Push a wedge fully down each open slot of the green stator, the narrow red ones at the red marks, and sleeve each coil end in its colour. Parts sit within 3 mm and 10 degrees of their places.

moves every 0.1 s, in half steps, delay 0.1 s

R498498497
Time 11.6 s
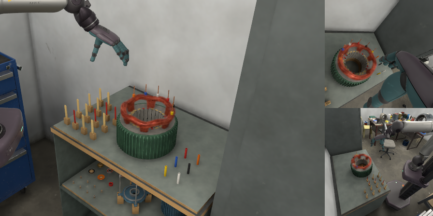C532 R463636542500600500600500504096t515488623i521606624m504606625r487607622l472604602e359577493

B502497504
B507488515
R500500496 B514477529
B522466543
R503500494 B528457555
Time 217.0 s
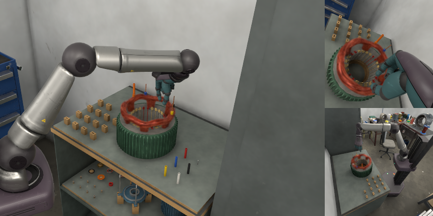C532 R516673534500600500452500588009t515529624i516564626m506543574r490540566l479539559e451611481

R562608416500508500500
R552622431499508498500
R536634447499508498500
R525636463499506498500
R513616479500506500500
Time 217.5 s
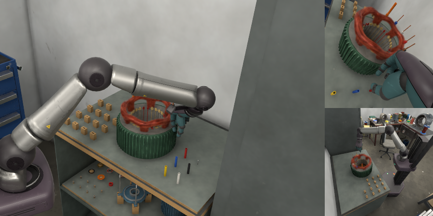C532 R530700515499600500458500591009t515529624i516564626m506543574r490540566l479539559e464622477

R506588490
R500548496
R498520497
R497504499499500498500
hold
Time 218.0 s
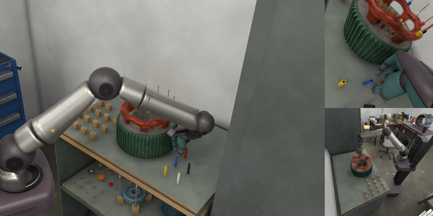C532 R532715513499600500460500592009t515529624i516564626m506543574r490540566l479539559e468626477

hold
R499498498
hold
R499506498e502506508
R498522501500502500500e506510510
R498534504
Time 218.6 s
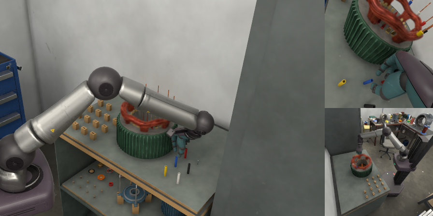C532 R532716513500600500460500592009t515529624i516564626m506543574r490540566l479539559e468626478

R499536503
R498530501t499504500i500495500
R497522499
R499514498502500499500i500494500
R499506498t500504500i500494500
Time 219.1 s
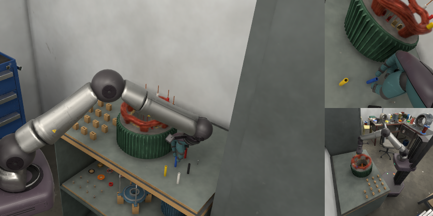C532 R532722514500600499461500592004t515533624i516560626m506543574r490540566l479539559e470629479

R499502498i500494500
Rt500504500i501494500
Rt501500500
Rt501504499i501494498m500500499r500500499l500500499
Rt501507498i501492497m501500497r500500497l500500497
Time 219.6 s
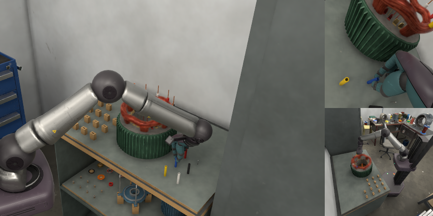C532 R532723514500600500461500592000t515535625i516555627m506543574r490540566l479539559e470629479

Rl501500497
Rt500510497i501492497m500500497r500500497
R499496498m500500497r500500497l501501498
R497476499m500500497l500500498
R497450499t501508498m500500497r500500497l500500498
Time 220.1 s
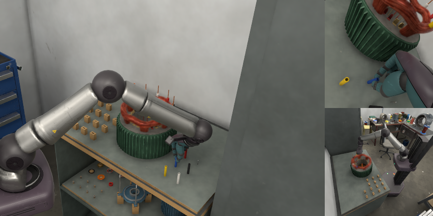C532 R532723514500600500461500592000t514536624i516554626m506544570r490540562l479540556e470628479

R497418502i502491497m500500497r500500497l500500498
R496394505
R490372515501500502500m500501497r500501498l500501499e464460502
R485360527
R477356544
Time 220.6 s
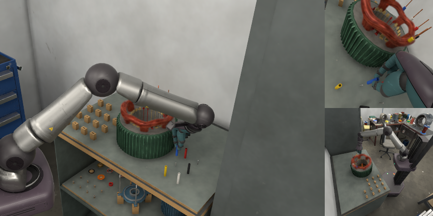C532 R531706515500600500461500592000t514536624i517554626m506544566r490540559l478540553e465622478

R471362558t502508498r500501499l500501499
R462372575503500501500
R454382589
R447396600
R443408609
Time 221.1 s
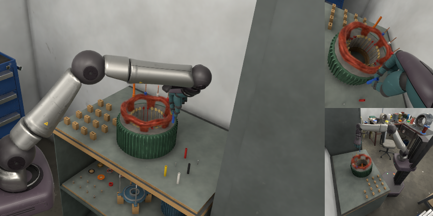C532 R525676528499600501461498592000t515536624i517554626m506545564r490541558l478541552e455614480

R439424618501500502500e471496542
R436438625503500501500e474500547
R434456630e477506552
R433470631503500501500
R433494629
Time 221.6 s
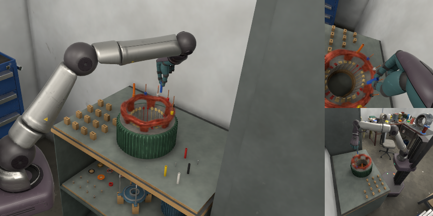C532 R512660555499600502461498592000t515536624i517554626m506545564r490541558l478541552e448612489

R438514621503500501500
R454532589503500501500
R471536554
R488526519
R495512503
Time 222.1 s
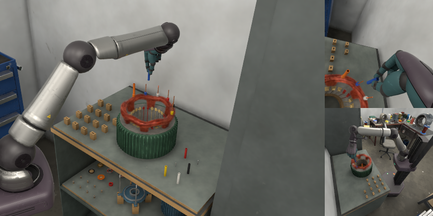C532 R500664579498600503461496592000t515536624i517554626m506545564r490541558l478541552e446616499

hold
hold
R494502494497500499500
R489504493494500497500
R489504493
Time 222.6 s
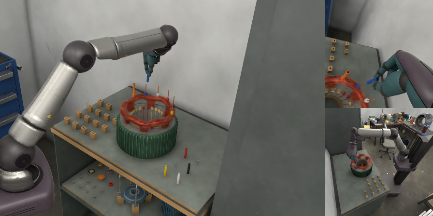C532 R499665579498600502461497592000t515536624i517554626m506545564r490541558l478541552e445615499

R492504493
R496502493498500501500
R497500495
hold
Rt503508498r500501500
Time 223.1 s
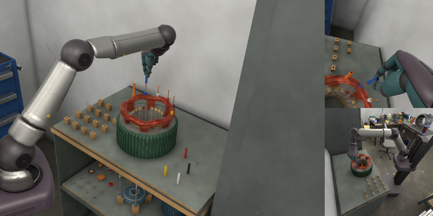C532 R498666578499600500461500592000t515536624i517554626m506545564r490541558l478541552e444614499

hold
R499500498
R499504498
R500510496
R500514496
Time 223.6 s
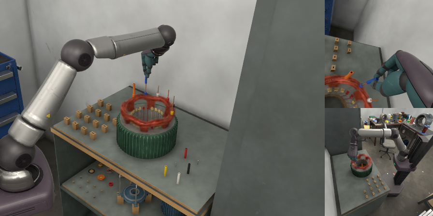C532 R498667579499600500461500592000t517536625i517554626m506545564r490542558l478541552e444615499

R500514496
R498510497t500508497i500492497
hold
hold
hold
